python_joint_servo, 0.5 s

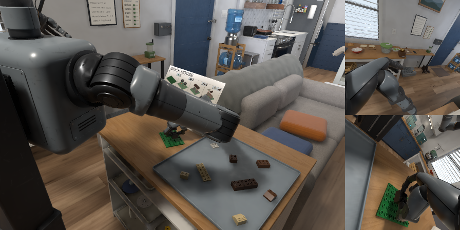R joints 35 56 -55 72 -62 69 53, 509 -184 46, 22 22 -95, -54 84 7, 14, tips 16 24 108, 26 66 110, 6 45 64, -13 42 57. L joints -28 78 64 134 -111 84 -73, 440 350 467, 66 -33 -67, -41 -91 5, 96, tips 17 13 122, 29 -106 123, 6 -107 125, -18 -107 121. Torso joints 754. Base. Camera -263 -501 617, 81 34 -48, 41 -91 4
right.servo_j([0.610, 0.974, -0.960, 1.261, -1.087, 1.196, 0.917])
right.gripper.move(0.014)
right.move_thumb(0.016, 0.024, 0.108)
right.move_index(0.026, 0.066, 0.110)
right.move_middle(0.006, 0.045, 0.064)
right.move_ring(-0.013, 0.042, 0.057)
left.servo_j([-0.492, 1.363, 1.125, 2.344, -1.935, 1.462, -1.269])
left.gripper.move(0.096)
left.move_thumb(0.017, 0.013, 0.122)
left.move_index(0.029, -0.106, 0.123)
left.move_middle(0.006, -0.107, 0.125)
left.move_ring(-0.018, -0.107, 0.121)
torso.move(0.754)
base.move(0.000, 0.000, 0.000)

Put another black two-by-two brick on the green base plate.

right.servo_j([0.611, 0.955, -0.963, 1.236, -1.088, 1.190, 0.897])
right.gripper.move(0.000)
right.move_thumb(0.020, 0.047, 0.099)
right.move_index(0.024, 0.044, 0.097)
base.move(0.000, 0.000, -0.001)
